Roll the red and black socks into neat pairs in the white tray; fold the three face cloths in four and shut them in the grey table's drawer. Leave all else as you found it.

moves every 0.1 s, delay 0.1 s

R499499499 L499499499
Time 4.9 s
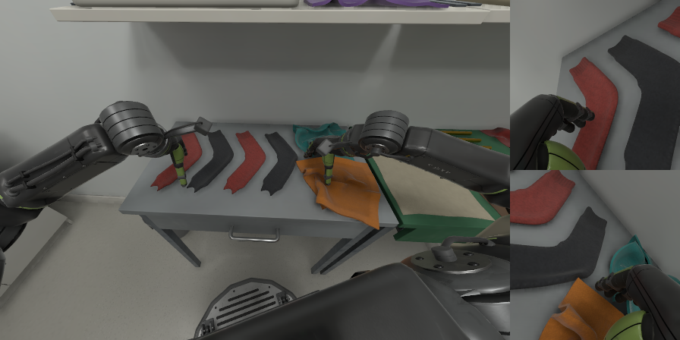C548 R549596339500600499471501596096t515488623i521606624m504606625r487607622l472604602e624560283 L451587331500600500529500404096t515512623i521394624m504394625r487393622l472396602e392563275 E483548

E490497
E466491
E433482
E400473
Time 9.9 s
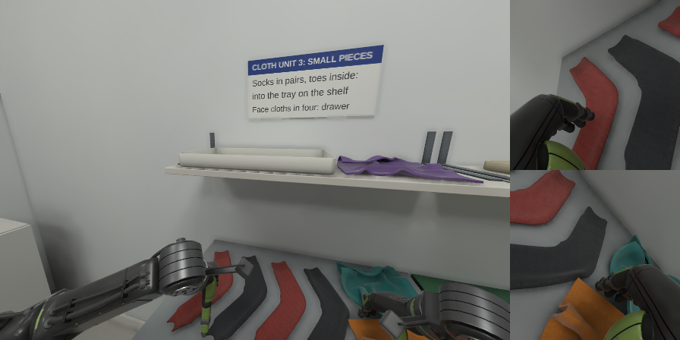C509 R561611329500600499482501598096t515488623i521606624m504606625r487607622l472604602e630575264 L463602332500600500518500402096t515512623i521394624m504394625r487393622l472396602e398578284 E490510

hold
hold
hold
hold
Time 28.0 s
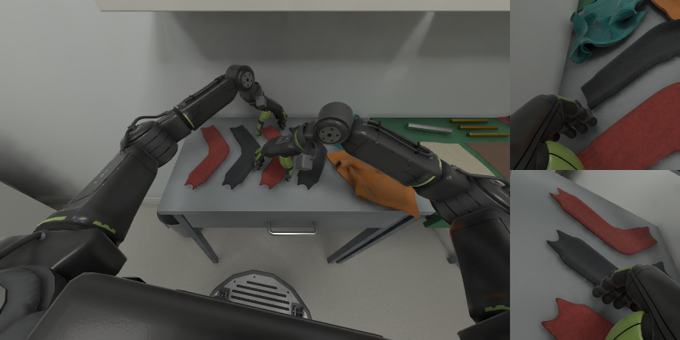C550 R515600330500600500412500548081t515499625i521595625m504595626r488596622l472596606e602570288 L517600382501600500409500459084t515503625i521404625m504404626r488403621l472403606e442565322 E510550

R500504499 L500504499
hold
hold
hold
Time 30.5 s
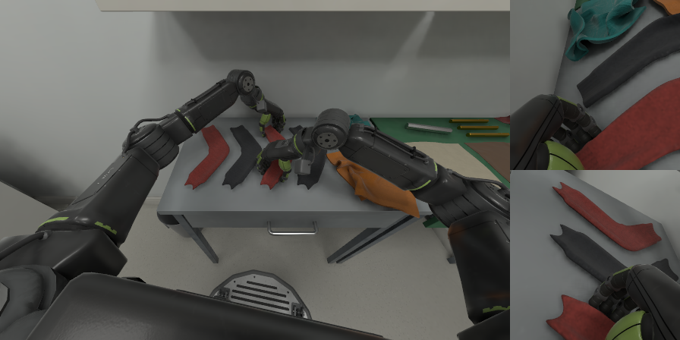C550 R515602331500600500412500548052t515514625i521580625m504582625r488578622l472581610e602571287 L517602383501600500409500459052t515486624i521419626m504418625r488423622l472420609e442566322 E510550

Rt500495500l501504500 Lt500506500i500495500m500496500
Rl500503500 Ll500497500
Lt500504500i500498500
Li501500500
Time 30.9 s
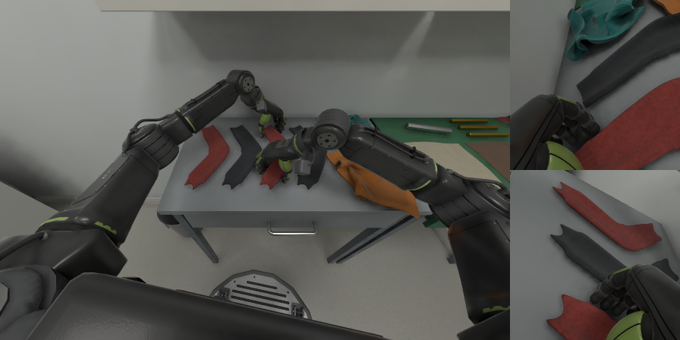C550 R515602331500600500412500548062t515508625i521585625m504585625r488586622l473588609e602571287 L517602383501600500409500459064t515493624i521414626m504414625r488414622l472411609e442566322 E510550

Rt500503500i500498500m500499500r500498500l500498500 Lt500495500i500501500m500501500r500502500l500503500
Rt500509500i500495500m500498500 Lt500487500i500505500m500503500
Rt500503500i500498500m500499500 Lt501480499i499508500m500504500
Rt500509499i500495500m500496500 Lt501481498i500509500m500505500
Rt500499500i500499500m499500500r500498500l500498500 Lt500502500i500500499m500500501r500504500l500503500
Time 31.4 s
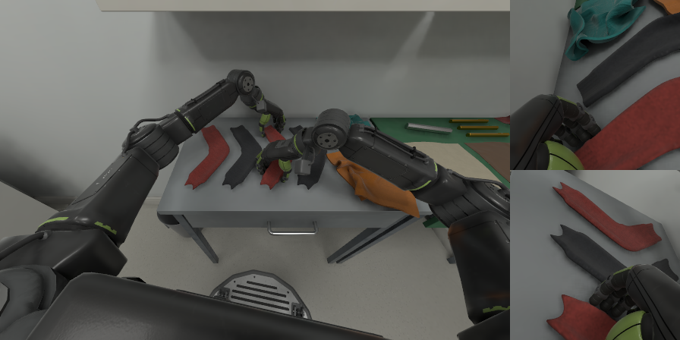C550 R515602331500600500412500548054t515514625i521582625m504584625r488584622l473586609e602571287 L517602383500600500409500459043t516477624i521420626m504418625r488416622l472415609e442566322 E510550

Rt500503500i500497500m500499500 Lt499511501i500499500m500501500r500503500l500502500
Rt500496500i500501500m500499500 Lt499512501i500498500
Lt499508500
Rt500499500i500499500m500496500r500497500l500498500 Lt500501500r500505500l500504500
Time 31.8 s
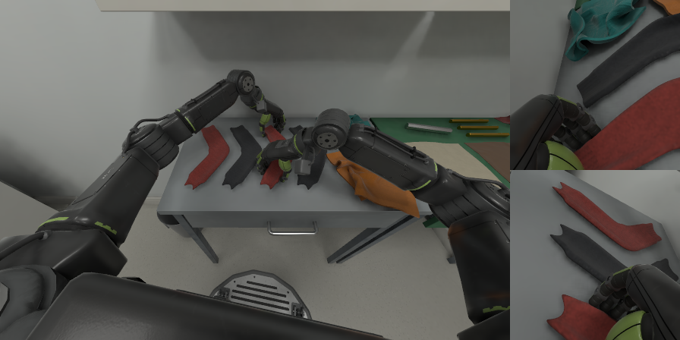C550 R515602331500600500412500548053t515513624i521580625m504582625r488582622l473583610e602571287 L517602383501600500409500459051t515485624i521419625m504419625r488419622l472417609e442566322 E510550

Rt500507500i500496500m500499500r500494500l500494500 Lt500495500i500503500m500501500r500506500l500506500
Rt501515498i500493499m500498499 Lt501488499i500506500m500503500
Rt501519497i500491499m500497499r500496500 Lt501482497i500509499m500504499
Rt501515497i500492499m500495499r500496500l500497500 Lt501482497i500509499m500505499r500502500l500502500
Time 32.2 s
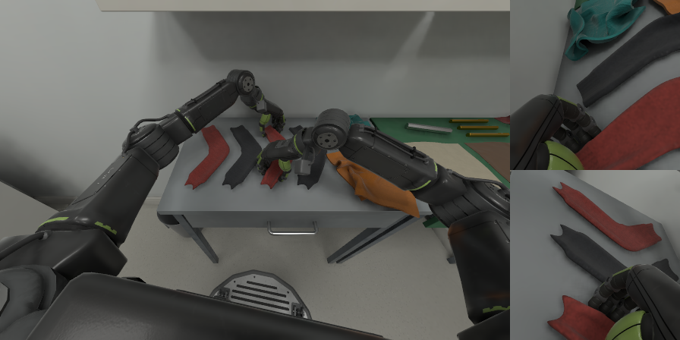C550 R515602331500600500412500548036t516526623i521574624m504579625r488576622l473578610e602571287 L517602383501600500409500459038t516476623i521424625m504422625r488424622l472423609e442566322 E510550

Rt500506499r500495500l500496500 Lt500490498m500505499r500504500l500504500
Ri500497500m500496500r500494500l500495500 Lt500498500m500504500r500505500l500505500
Rt499497502r500495500l500495500 Lt500502501m500503500r500505500l500505500
Rt499499501m500497500r500496500l500496500 Lt500502501i500502500m500502501r500504500
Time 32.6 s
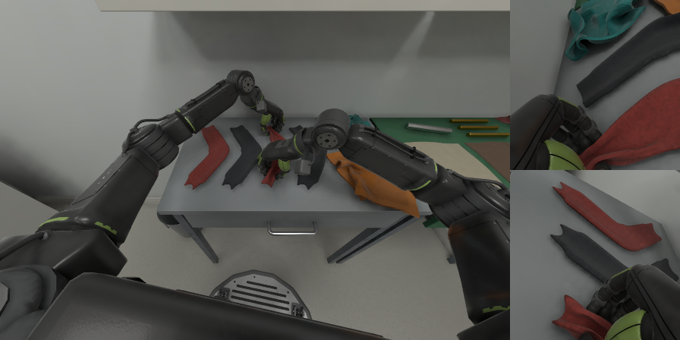C550 R515602331500600500412500548025t516531622i521568624m504574624r488570622l473573610e602571287 L517602383501600500409501459024t516467622i521429625m504427624r488429622l472428609e442566322 E510550

Rt500501500i500498500l500497500 Lt500500501i500503500m500502501l500503500
Rt500501500m500498501r500497500l500497500 Lt500501500i500502500r500502500
Rt500499501i500499501 Lt500502501m500502500r500502500l500502500
Rt500497501l500498500 Lr500502500l501502500
Rm500499500r500498500l500498500 Lt499503501i500499500
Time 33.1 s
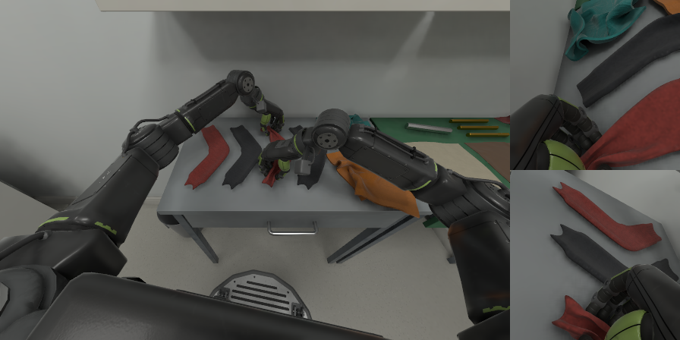C550 R515602331500600500412500548025t515529624i521567625m504572625r488566622l472568610e602571287 L517602383501600500409501459024t516469623i521431625m504429625r488433622l472431609e442566322 E510550

Rt500499500m500498500r500497500l500497500 Lt499503501i500499501
Rt500499500 Lr500501500l500501500
Rm500499500
Lr500501500l500501500
Lr500501500
Rt500499501r500501500l500501500 Lm500501500
Rt500500501i500499500m500498500r500503500l500503500 L500499499i500502500r500499500l500499500
Rt500502500i500498500m500499500r500499500l500499500 Li500503500m500504501
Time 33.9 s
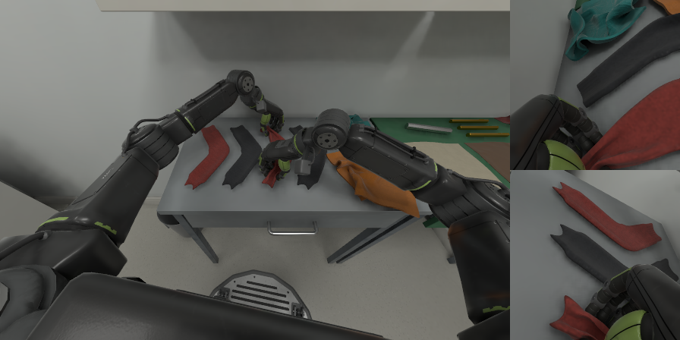C550 R515602331500600500412500548025t515528624i521566625m504569625r488565622l472567610e602571287 L517601383501600500409500459025t515471624i521432625m504430625r488434622l473432609e442566322 E510550

Rt501510497i500494499m500496499
Rt501516495i500491498m500495499r500496500l500496500 Lt500496499m500501500r500502500l500502500
R499498499t501512496i500493498 Lt501488498i500506499m500501499r500503500l500503500
Rt500505499i500497499 L499499499t501484496i500507498m500502499
Rt500498501r500498500l500498500 Lt501489497r500502500l500502500
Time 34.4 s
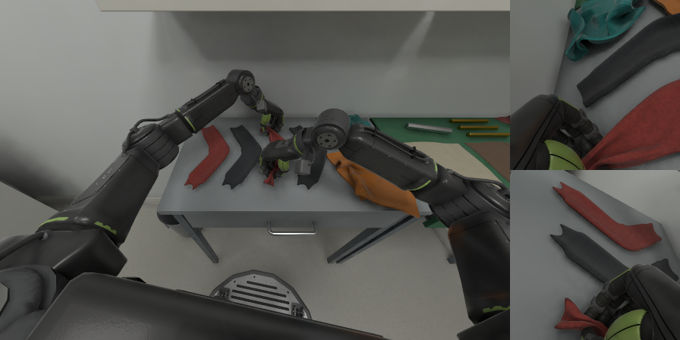C550 R515602330500600500412500548005t516541620i521558624m504564624r488562622l472563610e602571287 L517602382501600500409500459015t516465623i521436625m504433625r488436622l473434609e442566322 E510550

Rt499495502i500502501m500501500 Lt500496499r500503500l500502500
Rt500499501i500500501m500499500 Lt500498500i500502500m500502500l500502500
Rt500506499i500497500m500498500r500499500 Lt500495498i500504499m500503499l500502500
Rt501510497i500494498m500497499l500499500 Lt501494498m500503499
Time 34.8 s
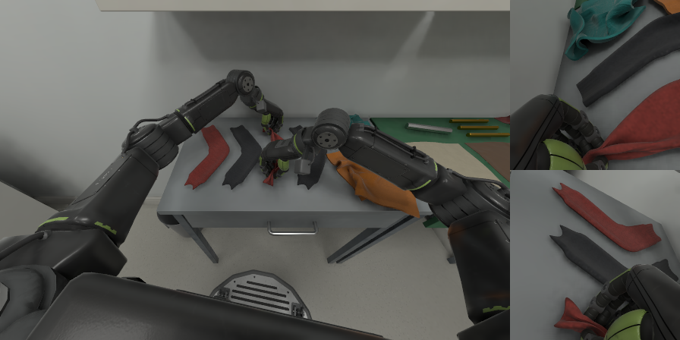C550 R515602330500600500412500548007t516539622i521559624m504563624r488560622l472562610e602571287 L517602382500600500409500459005t516458621i521440624m504436624r488439622l472437609e442566322 E510550

Rt501509497i500494498m500497499r500498500l500498500 Lt501493498i500505499m500503499r500502500l500502500
Rm500497499r500497500
Rl500498500
Rm500498500 Li500506498m500502500r500501500l500501500
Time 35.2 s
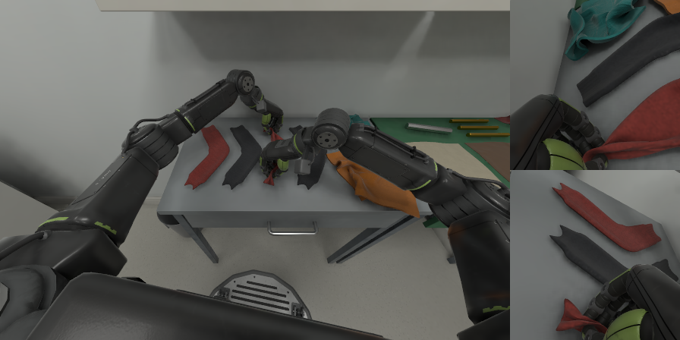C550 R515602330500600500412500548002t516542621i521558624m504560623r488557622l472559610e602571287 L517601382501600500409500459002t516456621i521440624m504438624r488441622l472439609e442566322 E510550

Ri499494498 Lt500493497r500501500l500502500
Rt500507497 Lm500502500
Li499507498
Lr500501500
hold
Lm500502499
R500498500 L500498499
R500497500 L500497499t501492497
R500495499 L500495499
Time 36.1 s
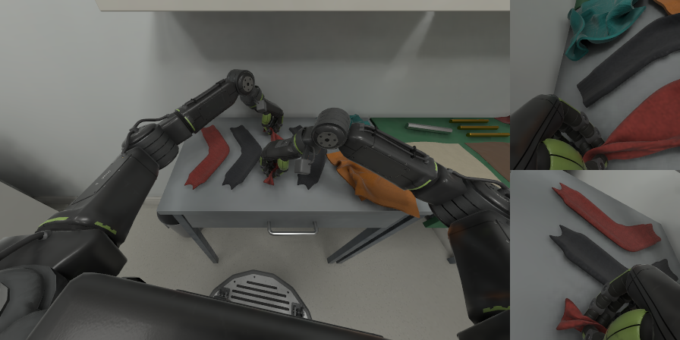C550 R515601331500600500412500548002t516542621i520558624m504560624r488557622l472559610e602571288 L517601382500600500409500459002t516457621i521441624m504439624r488443622l472441609e442566322 E510550

R500493499 L500493499
R501491499m500499500 L501491499
R501490499 L501489499
R501488499t501508498l500499500 L501488499
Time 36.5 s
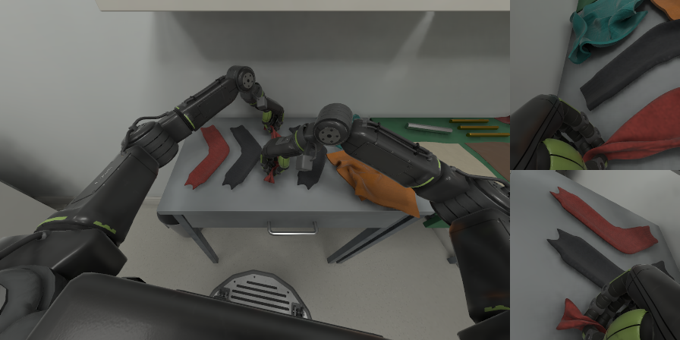C550 R515598331500600500412500548002t516542621i520558624m504560624r488557622l472559610e602570288 L517598382500600500409500459002t516457621i521441625m504439624r488443622l472441609e442565322 E510550

R501486499 L501486499
R501485499i500493498r500499500 L501485499
R501484499t501508497i500492498m500498500r500498500l501499500 L501484499
R501483499 L501483499
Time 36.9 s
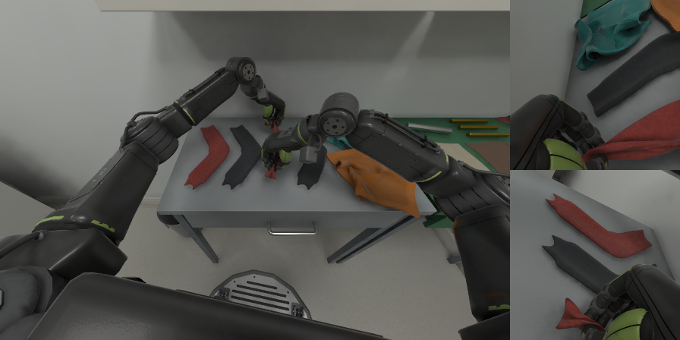C550 R516592331500600500412500548001t516543622i520558625m504560624r488556622l472558610e602566289 L518592382500600500409500459002t516457621i521441625m504439624r488443622l472441609e443562323 E510550

R501482499t501509496m500497499 L501481499
R501480499i500491497r500499500l500499500 L501480499
R501481499 L502482498
R501489499 L501489498
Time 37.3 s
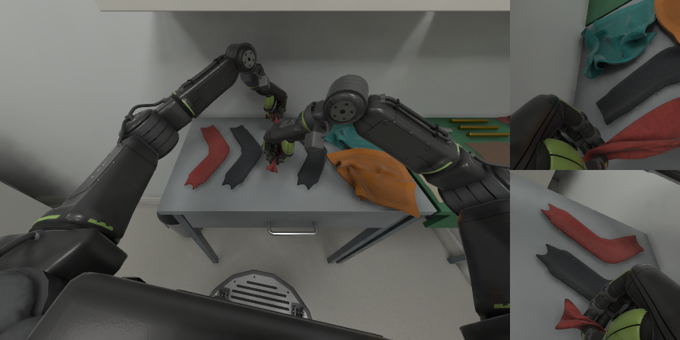C550 R516584331500600500412500548001t516542622i521558625m504558624r488555622l473557610e601562290 L519584382500600500409500459002t516457621i521441625m504439624r488443622l472441609e445558324 E510550

L500496499
hold
hold
hold
R485499499 L484499499
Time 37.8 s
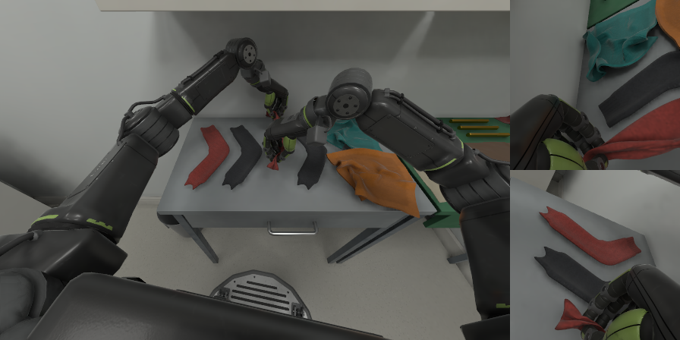C550 R516584331500600500412500548001t516542622i521558625m504558624r488555622l473557610e601562290 L519584382500600500409500459002t516457621i521441625m504439624r488443622l472441609e445557324 E510550

R471499499 L469499499500499500500
R465499499500499499500 L463500499
R466500499 L464500499
R469500499 L467500499e475501495
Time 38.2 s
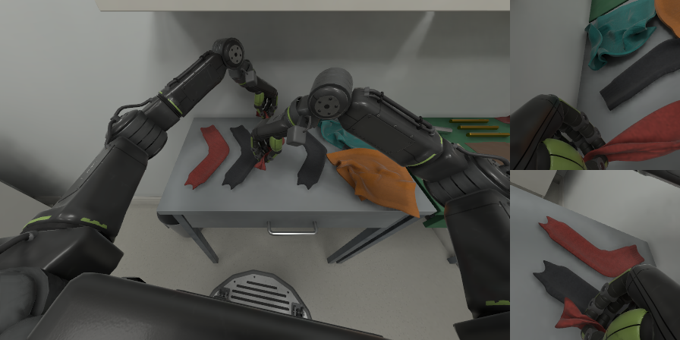C550 R505584330501600500412501547001t516542622i521558625m504558624r488555622l473557610e591561296 L507584382501600500409500458002t516457621i521441625m504439624r488443622l472441609e434560322 E510550

R471500499 L469500499500499501500
R472500499501499501500 L470500499
R473501499 L471501499
R474501499 L473500499
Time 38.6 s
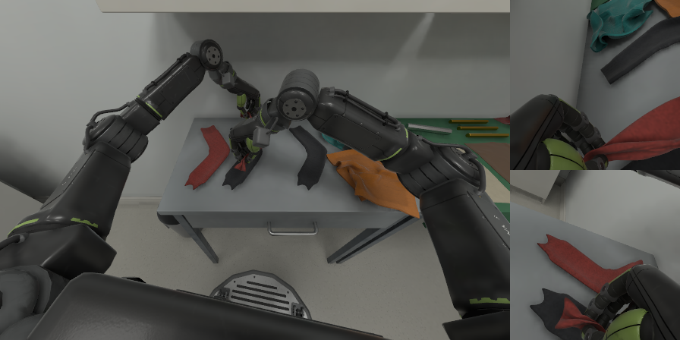C550 R492585330500600500411500546001t516542622i521558625m504558624r488555622l473557610e581561300 L493585382500600500409500458002t516457621i521441625m504439624r488443622l472441609e424561319 E510550

R476501499 L475500499
R478500499500499500500 L477501499500499500500
R480500499 L480501499
R481501499e484495504 L481501499
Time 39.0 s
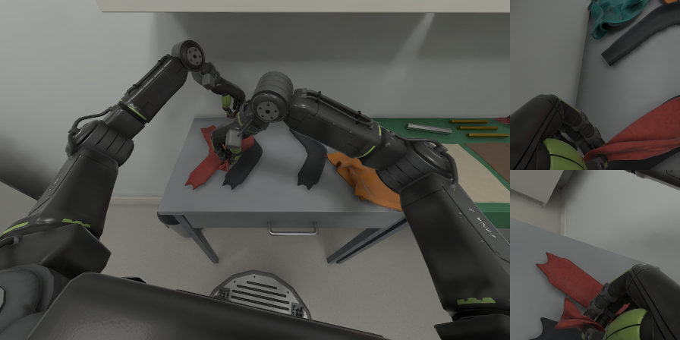C550 R482586331501600500411501546001t516542622i521558625m504558624r488555622l473557610e572560303 L482586382500600500410500457002t516457621i521441625m504439624r488443622l472441609e417562317 E510550

R482503499 L482502499
R483504499 L482503498
R483504499 L483504498
R484505499 L484505499500499500500
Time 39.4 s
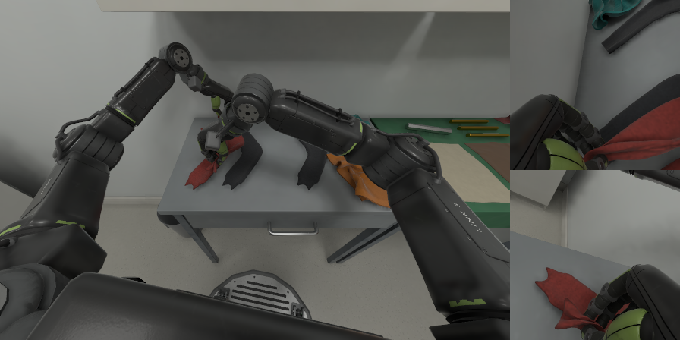C550 R474587331501600500411501546001t516542622i521558625m504558624r488555622l473557610e566559304 L474587382500600500410500457002t516457621i521441625m504439624r488443622l472441609e413563314 E510550

R485506499e489497501 L484505499
R486507499500499501500e490489502 L485507499
R486507499e490487502 L486508499
R487508499e491490501 L487509499
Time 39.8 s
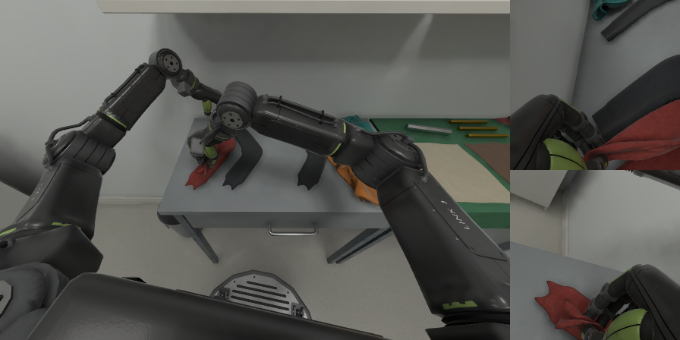C550 R467591331500600500411500545001t516542622i521558625m504558624r488555622l473557610e561556305 L467591382500600500410500456002t516457621i521441625m504439624r488443622l472441609e409565312 E510550

R488508498e491487501 L487507499
R489510499e489491501 L489509499
R490510499e491498500 L491510499
R492510499 L492509499
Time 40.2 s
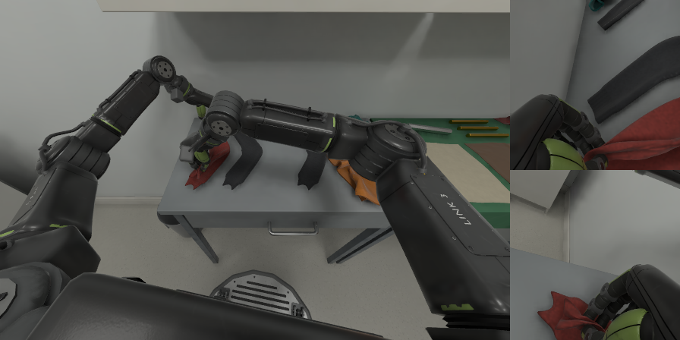C550 R462595331500600500411500545001t516542622i521558625m504558624r488555622l473557610e558552305 L462595382500600500410500456002t516457621i521441625m504439624r488443622l472441609e406566310 E510550

R493510499 L494509499
R497506499 L497506499
hold
R501499499
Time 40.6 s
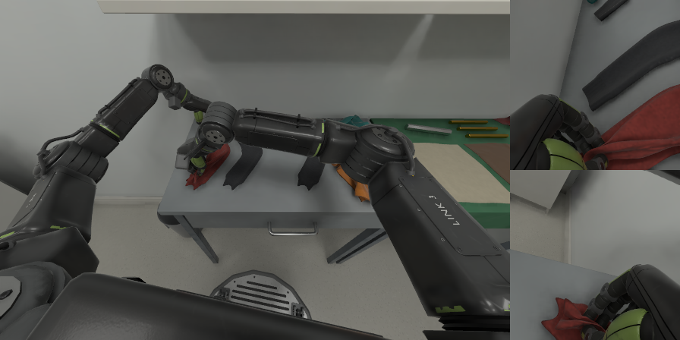C550 R459599331500600500411500545001t516542622i521558625m504558624r488555622l473557610e556554305 L459599382501600500410500456002t516457621i521441625m504439624r488443622l472441609e405568309 E510550

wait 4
R501498499
hold
hold
hold
R502500498 L502500499
R503501498 L503501499
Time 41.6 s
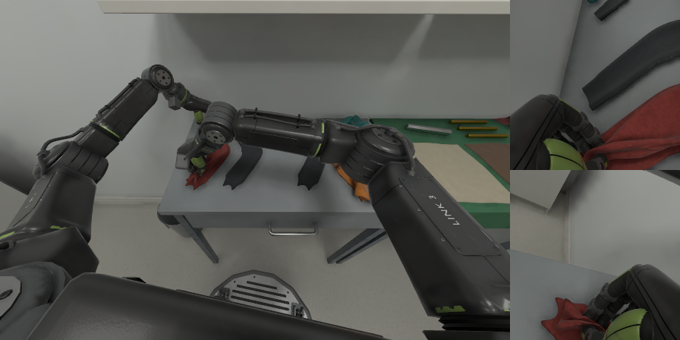C550 R459599331500600500411500545001t516542622i521558625m504558624r488555622l473557610e556555305 L459599382500600500410500456002t516457621i521441625m504439624r488443622l472441609e405568309 E510550

R502502498 L502502498
hold
R501500499 L501499499
hold
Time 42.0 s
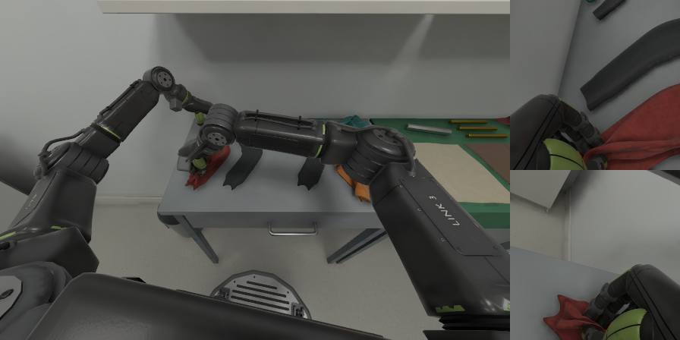C550 R460600330500600500411500545001t516542622i521558625m504558624r488555622l473557610e556555305 L460600382500600500410500456002t516457621i521441625m504439624r488443622l472441609e405569309 E510550

hold
Rt500510497 Lt500493498
Rt500506498i499494498m500499500r500501500l500501500 Lt500495499i500505499m500501500
Rt499495501i500501500m500503501r500506500l500506500 Lt500496499
Rt499489502i500505500m500505501r500508500l499509500 Lt500500499i500503499m500500501r499499500l500499500
Rt499488502i500506501r500508500l501506500 Lt499508502i500499500m500498501r499496500l500496500
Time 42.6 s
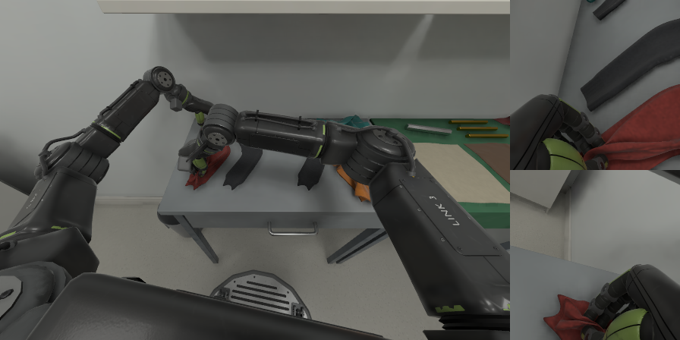C550 R460600330500600500411500545010t515536623i521560625m504562625r488561622l472563610e557555305 L460600382500600500410500456003t516458622i521441625m504439625r488442622l472440609e405569309 E510550

Rl500504500 Lt499512502i500496500m500497500r500494500l500494500
Lt499512502m500498500r500494500l500494500
Rt500499500
Rt500496500i500504499m500504500r500504500l500505500 Lt500507500i500494500m500495500r500494500l500494500
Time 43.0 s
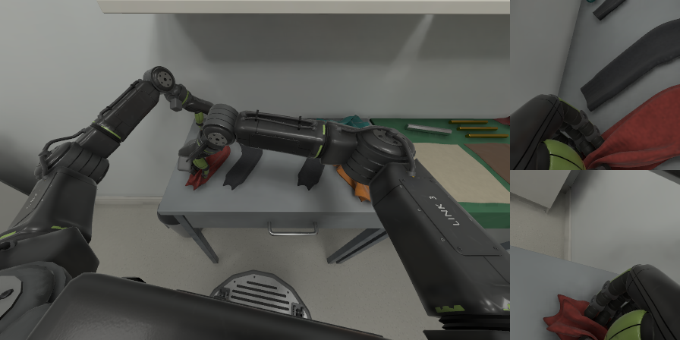C550 R460600330500600500411500545019t515530624i521564626m504563625r488564622l472565610e557555305 L460600382500600500410500456018t515469624i521437625m504437625r487436621l472434609e405569309 E510550

Lt500505500
Ri500503500m500504500
hold
Rt500495500i500505500m500505500r500505500l500505500 Lt500506500i500495500m500495500r500495500l500495500
Rt500495500i500505500
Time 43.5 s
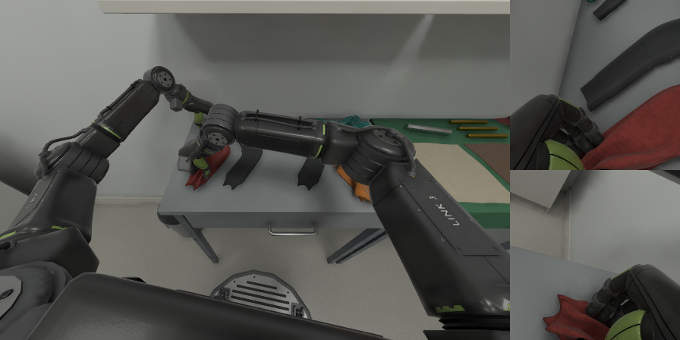C550 R460600330500600500411500545027t515526624i521568626m504568625r488568622l472570610e557555305 L460600382500600500410500456028t515474624i521432625m504432625r487431622l472429609e405569309 E510550

Rm500504500
hold
Rt500494500i500505500m500505500r500505500l500505500 Lt500505500i500495500m500495500r500495500l500495500
hold
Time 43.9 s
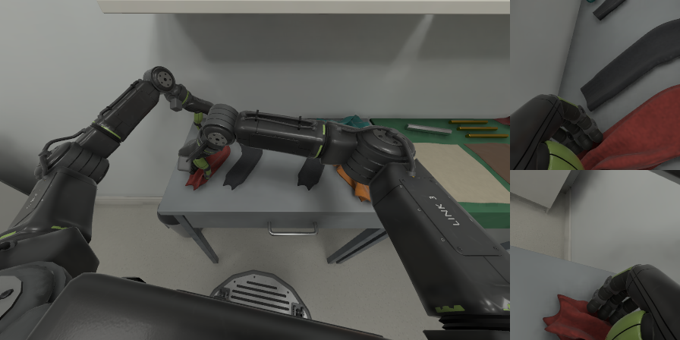C550 R460600330500600500411500545037t515521624i521573625m504573625r488574622l472575610e557555305 L460600382500600500410500456039t515480624i521426625m504426625r487426622l472424610e405569309 E510550

hold
hold
Rt500495500i500505500m500505500r500505500l500506500 Lt501506500i500495500m500495500r500495500l500495500
Rm500505500 Lr500495500
hold
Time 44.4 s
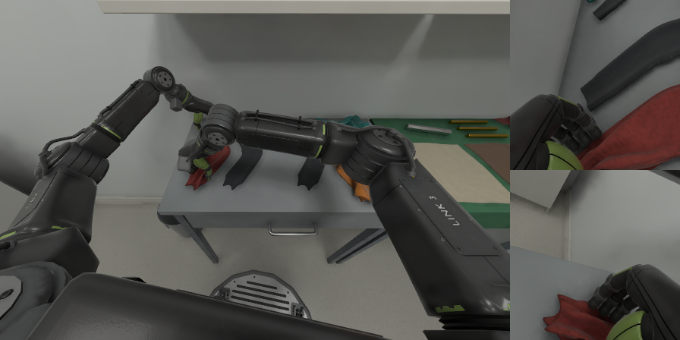C550 R460600330500600500411500545050t515514624i521579625m504579625r488579622l472582610e557555305 L460600382500600500410500456051t515486624i521420625m504420625r487420622l472417610e405569309 E510550

hold
Rt500495500i500505500m500505500r500505500l500504500 Lt500505500i500495500m500495500r500495500l500496500
Ll501496500
Ll501497499
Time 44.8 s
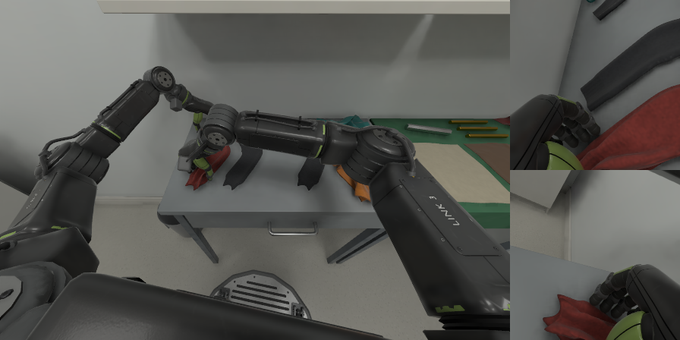C550 R460600330500600500411500545061t515509624i521585625m504585625r488585622l472588609e557555305 L460600382500600500410500456062t515492624i521415625m504415625r487414622l472412609e405569309 E510550

hold
Rt500496500i500504500m500504500r500504500l500503499 Lt500504500i500496500m500495500r500496500l500496499
Lr500496500
hold
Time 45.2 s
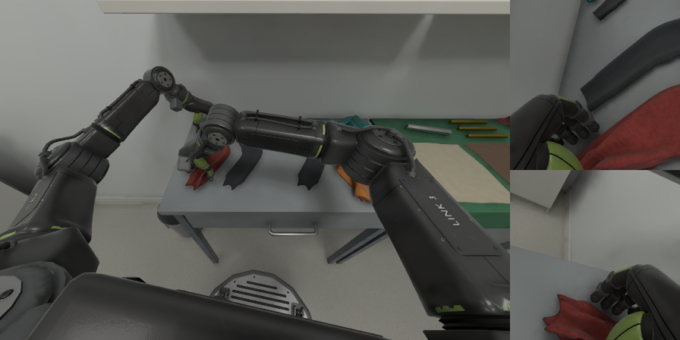C550 R460600330500600500411500545068t514505624i521589625m504589625r488589622l472591609e557555305 L460600382500600500410500456070t515496624i521411625m504410625r487410622l473411609e405569309 E510550

hold
Rt501496500i500503500m500503500r500504500l500503499 Lt500504500i500496500m500497500r500496500l499495498
hold
hold
Rt500499500
